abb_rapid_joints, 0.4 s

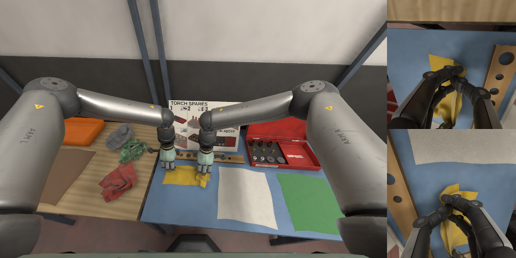R joints 98 14 -120 98 -62 14 -2, 454 -53 50, -18 2 -98, -98 9 18, 0, tips 0 -6 144, 23 -9 139, 0 11 147, -23 -4 145. L joints 101 20 -124 98 -62 15 -20, 472 122 51, -18 3 -98, 98 -10 -18, 0, tips 0 6 143, 23 12 140, 0 -10 148, -23 2 143. Torso joints 793. Base. Head 0 45. Camera 138 0 671, 70 0 -71, 0 -100 0
T_ROB_R: MoveAbsJ [98.0,14.5,-119.7,98.0,-61.8,14.0,-2.1], vmax, fine, tool0;
T_ROB_R: g_MoveTo 0.2;
T_ROB_R: Set_thumb [0.0,-6.5,144.2];
T_ROB_R: Set_index [23.0,-9.3,139.5];
T_ROB_R: Set_middle [0.0,11.4,147.2];
T_ROB_R: Set_ring [-23.0,-3.6,144.7];
T_ROB_L: MoveAbsJ [100.6,20.2,-124.1,98.2,-62.5,15.0,-20.2], vmax, fine, tool0;
T_ROB_L: g_MoveTo 0.0;
T_ROB_L: Set_thumb [0.0,6.4,143.5];
T_ROB_L: Set_index [23.0,12.3,139.5];
T_ROB_L: Set_middle [0.0,-9.8,147.9];
T_ROB_L: Set_ring [-23.0,2.3,143.3];
Set_torso [792.6];
Set_base [0.0,0.0,0.0];
Set_head [0.0,45.0];

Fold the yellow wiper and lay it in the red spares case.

T_ROB_R: MoveAbsJ [97.8,12.7,-122.1,92.6,-60.2,17.3,-5.0], vmax, fine, tool0;
T_ROB_R: g_MoveTo 0.0;
T_ROB_R: Set_thumb [0.0,19.6,126.8];
T_ROB_R: Set_index [23.0,-9.7,139.4];
T_ROB_R: Set_middle [0.0,-8.3,138.9];
T_ROB_R: Set_ring [-23.0,-14.6,138.6];
T_ROB_L: MoveAbsJ [99.3,17.9,-124.9,92.1,-62.7,17.8,-23.2], vmax, fine, tool0;
T_ROB_L: Set_thumb [0.0,-17.9,127.6];
T_ROB_L: Set_index [23.0,13.3,138.8];
T_ROB_L: Set_middle [0.0,11.1,138.5];
T_ROB_L: Set_ring [-23.0,9.9,139.4];
Set_torso [789.0];
